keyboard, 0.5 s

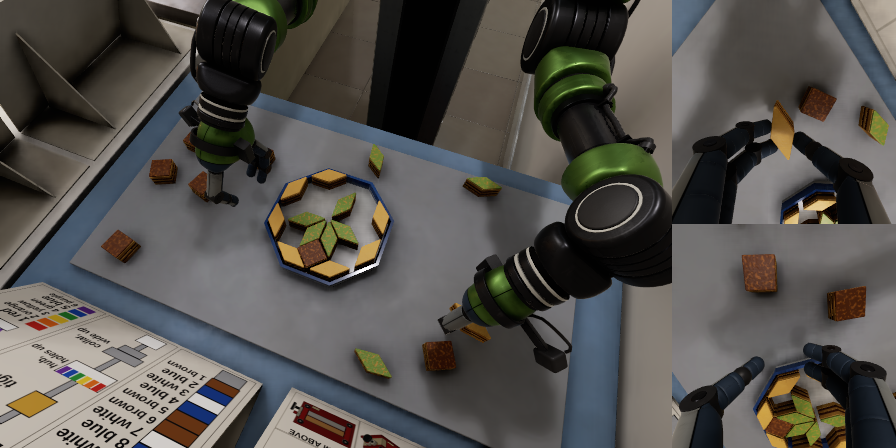R -153 499 317, 0 100 0, 55 0 83, 42, tips 0 -30 146, 12 29 147, -12 29 147. L 186 495 100, 0 100 0, -93 0 -37, 17, tips 0 17 145, 12 -21 147, -12 -13 147. Base. Camera 587, 0 90 44, 100 0 0

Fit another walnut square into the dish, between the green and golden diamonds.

R> a70 f15 w28 e3 L> a57 r1 w101 q3 x15
